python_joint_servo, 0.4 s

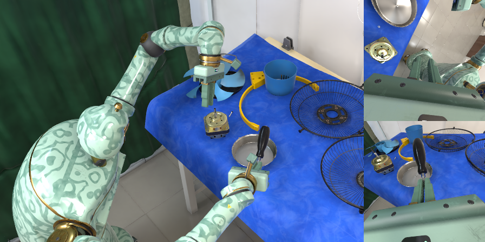R joints 138 21 -102 84 -48 30 -50, 704 95 108, 22 88 -43, 98 -20 9, 5. L joints -4 127 66 89 -74 121 -24, 545 243 234, -8 -47 -88, -40 -79 46, 18. Torso joints 7. Camera 741 -851 1253, -18 69 -70, 98 14 -12
right.servo_j([2.406, 0.361, -1.786, 1.465, -0.843, 0.517, -0.873])
right.gripper.move(0.005)
left.servo_j([-0.075, 2.224, 1.160, 1.547, -1.289, 2.110, -0.419])
left.gripper.move(0.018)
torso.move(0.007)

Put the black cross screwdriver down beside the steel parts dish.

right.servo_j([2.449, 0.166, -1.917, 1.182, -0.835, 0.595, -0.849])
right.gripper.move(0.000)
left.servo_j([-0.005, 2.294, 1.078, 1.527, -1.459, 2.270, -0.768])
left.gripper.move(0.016)
